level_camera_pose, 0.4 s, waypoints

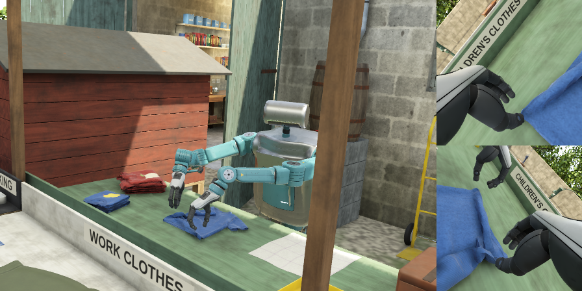R -140 649 1812, -2 99 -12, -23 -12 -97, 28, tips 15 25 124, 21 69 125, 4 68 125. L -32 656 1617, 1 100 0, 84 -1 54, 33, tips 15 -23 124, 21 -70 125, 4 -71 125. Base. Camera 718, 1 20 98, 100 -6 0
R465662703498599488477488403028t500500500i500500500m500500500 L492664654501600500584499554033t500500500i500500500m500500500 B500500500

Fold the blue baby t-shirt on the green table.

R457662698500600500447500415032t501498500i500502500m500502500 L492662655501600500581500558033t500501500
